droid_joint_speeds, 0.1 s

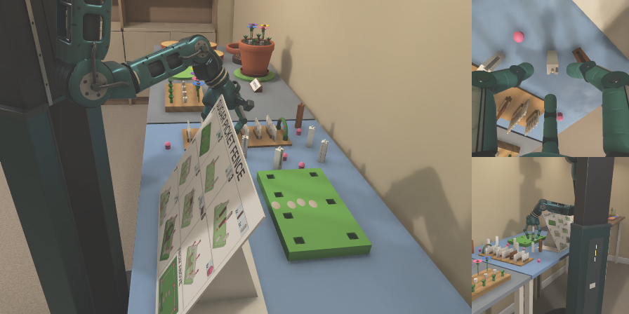R joints -62 -19 120 -19 -66 -150, 226 205 107, 0 0 -100, -83 -56 0, 49, tips 0 -33 152, 28 16 152, -28 16 152. Torso joints 822. Base. Camera 504 -611 559, -24 83 -51, 95 30 5

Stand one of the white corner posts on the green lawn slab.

[0.00, -0.07, -0.26, -0.05, 0.31, 0.12, 0.68, 0.000, 0.022, -0.001, -0.011, -0.015, -0.001, 0.016, -0.012, -0.002, 0.000, 0.000, 0.000, 0.00]
